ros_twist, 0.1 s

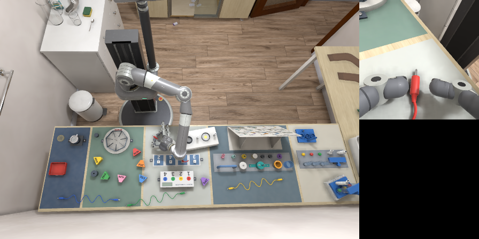R 393 145 809, -57 -62 -54, -80 58 17, 24, tips 0 -25 158, 30 125 157, 0 23 160, -30 125 157. Base. Camera 767 264 2279, -33 5 -94, 6 100 3

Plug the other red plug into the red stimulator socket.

twist: {linear: {x: -0.005, y: -0.004, z: -0.039}, angular: {x: 0.00, y: 0.00, z: -0.08}}
gripper: {position: 0.024}
thumb: {thumb_x: 0.000, thumb_y: 0.000, thumb_z: 0.000}
index: {index_x: 0.000, index_y: 0.000, index_z: 0.000}
middle: {middle_x: 0.000, middle_y: 0.000, middle_z: 0.000}
ring: {ring_x: 0.000, ring_y: 0.000, ring_z: 0.000}
cmd_vel: {linear: {x: 0.000, y: 0.000}, angular: {z: 0.00}}
